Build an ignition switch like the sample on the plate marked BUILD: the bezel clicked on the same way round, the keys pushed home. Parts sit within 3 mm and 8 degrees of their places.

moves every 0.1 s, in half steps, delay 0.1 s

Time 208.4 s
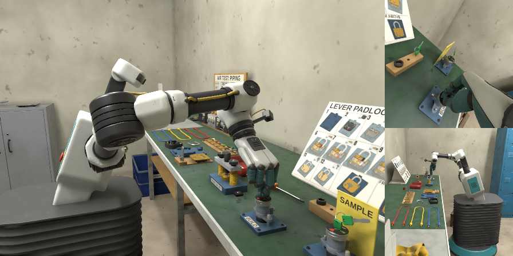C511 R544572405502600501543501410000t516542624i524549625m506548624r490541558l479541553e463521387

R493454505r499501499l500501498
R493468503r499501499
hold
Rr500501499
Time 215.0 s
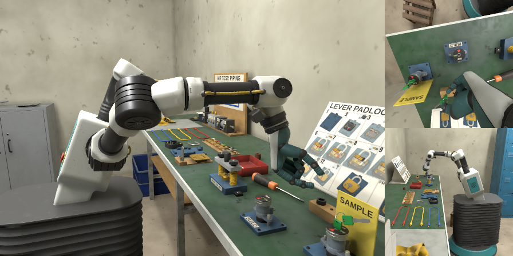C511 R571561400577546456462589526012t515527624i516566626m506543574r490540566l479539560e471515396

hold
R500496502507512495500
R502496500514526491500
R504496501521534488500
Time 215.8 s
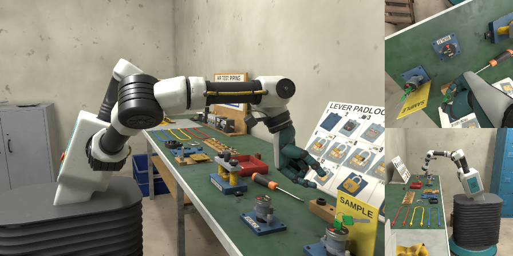C511 R572561399567547442481585549012t515527624i516566626m506543574r490540566l479539560e473514398

R504498501521534488500
R504498503523534488500
R505496503523534488500
R505496503522534490500
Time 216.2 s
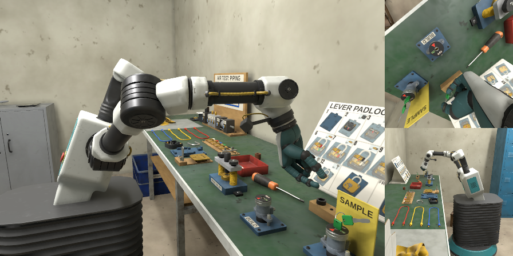C511 R573561399556552436500578563012t515527624i516566626m506543574r490540566l479539560e474514398

R505496503520534490500
R505496503522534490500
R507494505522534490500
R507494505522536490500
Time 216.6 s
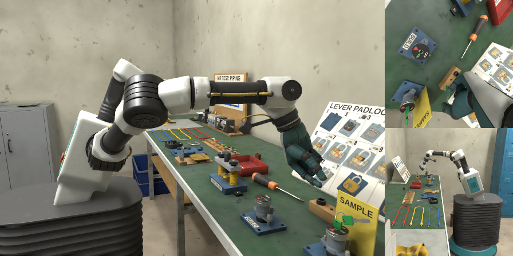C511 R574562399544559432520567571012t515527624i516566626m506543574r490540566l479539560e475514399

R507494505522534490500
R507494505523534488500
R507494505522534490500
R509494508522534490500
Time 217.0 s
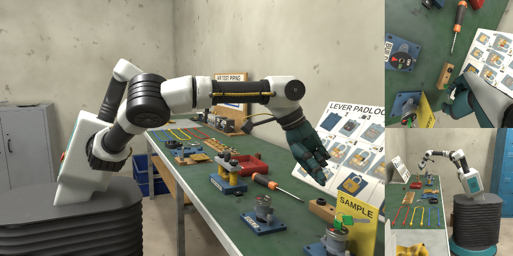C511 R576561400532567433541554573012t515527624i516566626m506543574r490540566l479539560e476514400

R509494508524534491500
R509494508524532491500
R509494506524532491500
R509494506524532491500
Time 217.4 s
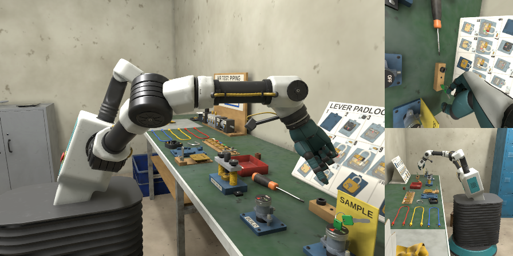C511 R578561402522575438560539569012t515527624i516566626m506543574r490540566l479539560e478514401

R509494508524534491500
R509494508524534491500
R510494510524534491500
R509494508524532491500
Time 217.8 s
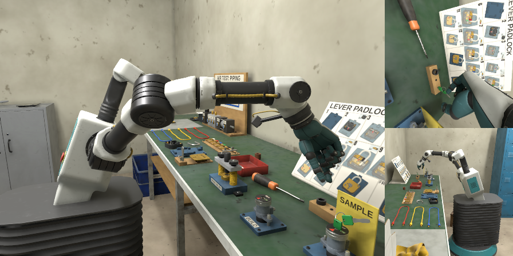C511 R580561403513584447577525559012t515527624i516566626m506543574r490540566l479539560e479514402

R509496508524532491500
R509498508524532491500
R509502508524532491500
R507514507522530492500
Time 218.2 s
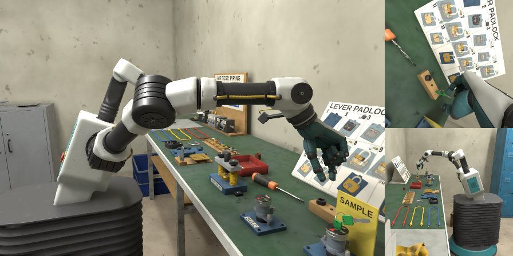C511 R582562405508591460589511543012t515527624i516566626m506543574r490540566l479539560e479515402

R505528505518526493500
R506538501511516494500
R507538495
R503526496
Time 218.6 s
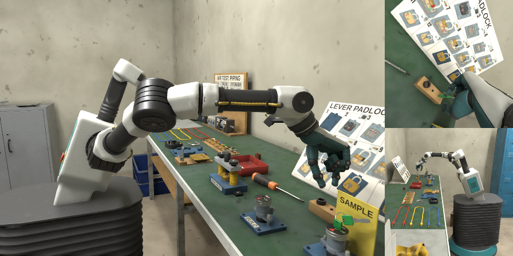C511 R584569406507595469595503530012t515527624i516566626m506543574r490540566l479539560e480518400

R500510500500500500500
hold
hold
hold
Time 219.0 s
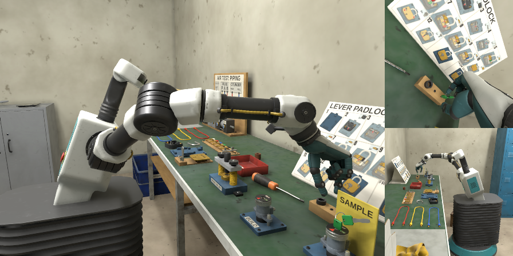C511 R585571405507595469595503530012t515527624i516566626m506543574r490540566l479539560e481519400

hold
R509506498
R519514496498498500500
R526522493
R522522490
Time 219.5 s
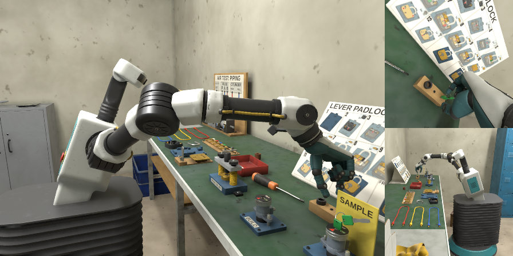C511 R587573405507595468595503531012t515527624i516566626m506543574r490540566l479539560e484520402

R513520486
R507518485
R501518484
R501516486
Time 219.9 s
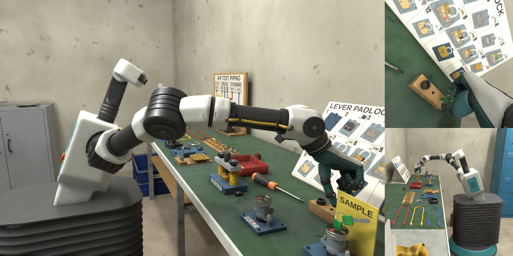C511 R591578402507595468595503531012t515527624i516566626m506543574r490540566l479539560e486523403

R498510491
hold
hold
hold
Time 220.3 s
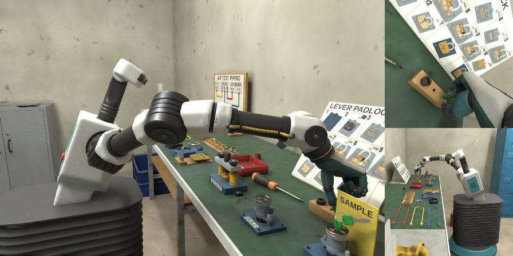C511 R591580400507595468595503531012t515527624i516566626m506543574r490540566l479539560e486524402

hold
Rt500505500i500494500
hold
Rt500505500i500493500
Rt500504500i500493500
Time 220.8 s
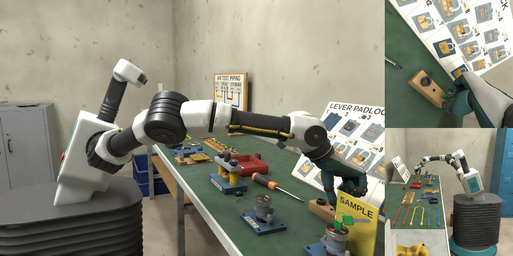C511 R591580400507595468595503531005t515532624i516560626m506543574r490540566l479539560e486524402

Rt500504500i501494500
Rt500504500i501493499
Rt500504500
Rt500505500i500499500
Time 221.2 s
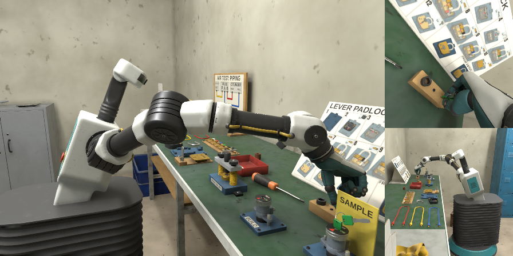C511 R591580400507595468595503531000t515536625i516554626m506543574r490540566l479539560e486524402

Rt500501499i500498499
Rt501509497i502488496m500500499r500500499l500500499
Rt502518493i504479491m500500497r500500497l501500497
Rt503524489i505474487
